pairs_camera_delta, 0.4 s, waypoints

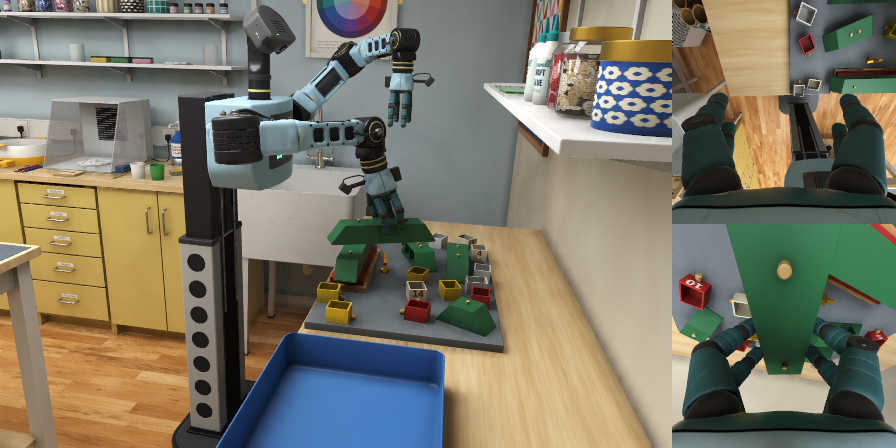R 123 -3 1255, 26 90 34, -22 -29 93, 47, tips 19 -31 130, 19 32 131, -19 32 131, -19 -31 131. L 186 -303 1566, -3 95 30, -24 28 -93, 112, tips 19 66 131, 19 -66 131, -19 -66 131, -19 66 131. Base. Camera 1417, 2 -95 -30

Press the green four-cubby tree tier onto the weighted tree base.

R: position x=-10 y=-9 z=+40 rotation rx=+1.6 ry=-42.8 rz=-13.8 grip=-15 thumb thumb_x=+0 thumb_y=+12 thumb_z=-2 index index_x=+0 index_y=-20 index_z=-5 middle middle_x=+0 middle_y=-20 middle_z=-5 ring ring_x=+0 ring_y=+18 ring_z=-4 | L: position x=-1 y=+0 z=+0 rotation rx=-0.1 ry=+0.0 rz=-0.1 | base forward=+0 left=+0 turn_left=+0.0
